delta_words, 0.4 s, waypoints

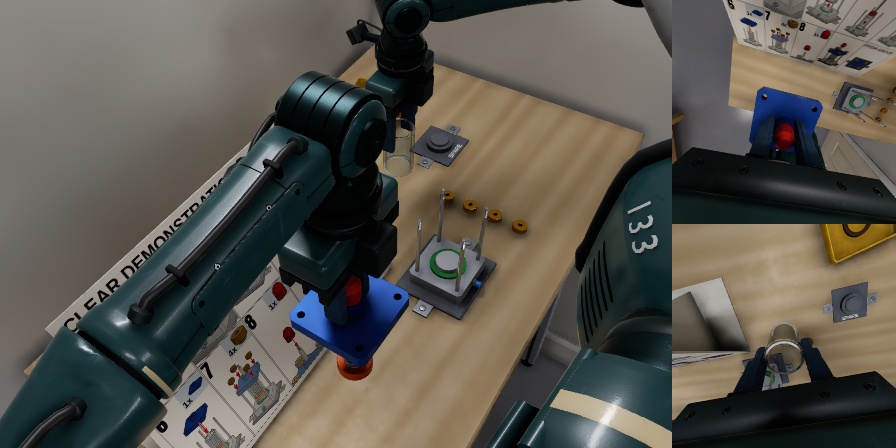R 52 635 718, -2 100 0, 57 1 82, 47. L -21 491 330, 0 100 0, 55 0 83, 27. Base. Camera 794, -5 76 65, 100 6 0

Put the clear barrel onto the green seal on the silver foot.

R right 19 up 69 near 107 tipaway 0 close 10 L up 1 tipaway 0 close 27
